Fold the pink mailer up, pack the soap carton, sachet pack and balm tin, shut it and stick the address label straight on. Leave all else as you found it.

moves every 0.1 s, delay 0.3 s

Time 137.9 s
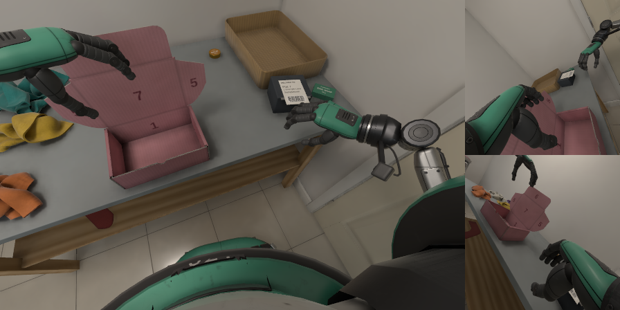C560 R545598322458587527428450548049t515515624i521579625m504579626r487579621l472581610e597588219 L449558312526593527436538433077t515499624i521407626m504407625r487407622l473406608e386568228

B528475431
B525478438
L500499499 B521481447
B517485458
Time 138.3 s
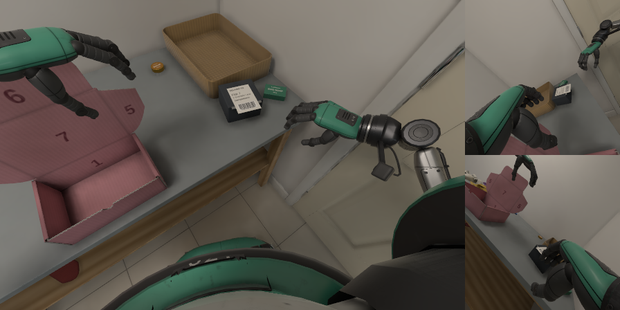C560 R545598322458587527428450548049t515515624i521579625m504579626r487579621l472581610e597588219 L449558312526593527436538433077t515499624i521407626m504407625r487407622l473406608e386568228

B512490471
B507495485
hold
hold
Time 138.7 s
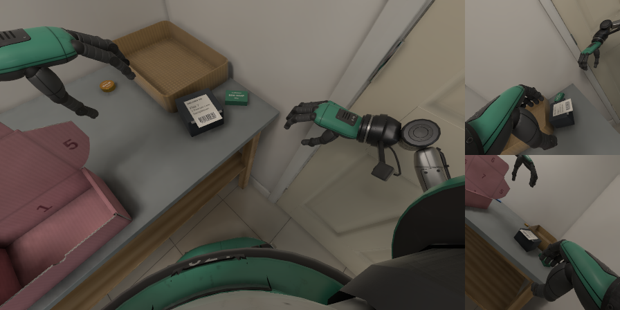C560 R545598322458587527428450548049t515515624i521579625m504579626r487579621l472581610e595588219 L449558312526593527436537433077t515499624i521407626m504407625r487407622l473406608e384568224

hold
hold
hold
L513511517497495501500
